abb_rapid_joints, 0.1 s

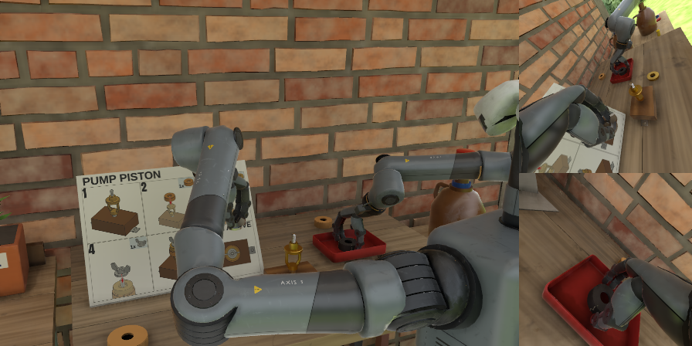R joints 79 68 -74 106 -120 64 -117, 588 -122 845, 5 0 -100, 100 1 5, 59, tips 17 9 124, 27 85 125, 6 85 124, -14 43 57. L joints 42 79 -11 108 111 -83 -22, 536 266 1011, 2 -5 -100, -47 88 -5, 12, tips 17 -33 124, 25 -61 124, 6 -61 124, -14 -43 56. Torso joints 504. Camera -346 724 1425, 82 -49 -29, -51 -86 1
T_ROB_R: MoveAbsJ [78.9,68.2,-73.8,105.9,-119.6,63.5,-116.8], vmax, fine, tool0;
T_ROB_R: g_MoveTo 59.2;
T_ROB_R: Set_thumb [16.6,9.1,123.6];
T_ROB_R: Set_index [27.0,84.5,124.5];
T_ROB_R: Set_middle [5.6,85.0,124.3];
T_ROB_R: Set_ring [-13.5,42.6,56.9];
T_ROB_L: MoveAbsJ [42.5,78.8,-10.9,107.9,111.4,-82.7,-21.7], vmax, fine, tool0;
T_ROB_L: g_MoveTo 11.9;
T_ROB_L: Set_thumb [17.0,-32.7,123.8];
T_ROB_L: Set_index [24.8,-61.3,124.4];
T_ROB_L: Set_middle [5.6,-60.9,124.0];
T_ROB_L: Set_ring [-13.6,-43.1,56.2];
Set_torso [504.4];

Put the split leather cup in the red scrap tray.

T_ROB_R: MoveAbsJ [80.0,68.8,-73.0,106.0,-117.9,64.5,-117.8], vmax, fine, tool0;
T_ROB_R: g_MoveTo 69.8;
T_ROB_R: Set_thumb [16.7,3.6,123.5];
T_ROB_R: Set_index [27.7,89.5,124.4];
T_ROB_R: Set_middle [5.6,90.0,124.2];
T_ROB_R: Set_ring [-13.5,40.6,63.9];
T_ROB_L: MoveAbsJ [42.4,78.9,-10.8,108.0,111.4,-82.7,-21.7], vmax, fine, tool0;
T_ROB_L: g_MoveTo 0.0;
T_ROB_L: Set_thumb [17.7,-42.0,120.9];
T_ROB_L: Set_index [23.9,-55.6,122.7];
T_ROB_L: Set_middle [5.6,-56.6,122.4];
T_ROB_L: Set_ring [-13.5,-43.1,56.2];
